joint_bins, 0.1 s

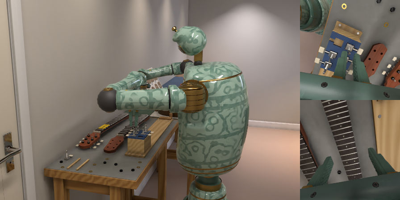R joints 115 71 -119 90 -112 93 -99, 470 -474 102, -1 0 -100, -100 3 1, 76. L joints 94 18 -84 116 130 -118 -123, 365 25 154, 0 0 -100, 99 17 0, 14. Torso joints 326. Base. Camera -90 1447 606, 25 -94 -22, -97 -26 1

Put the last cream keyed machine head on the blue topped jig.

128 128 128 128 128 128 128 176 136 131 125 123 132 132 145 51 128 128 128 128
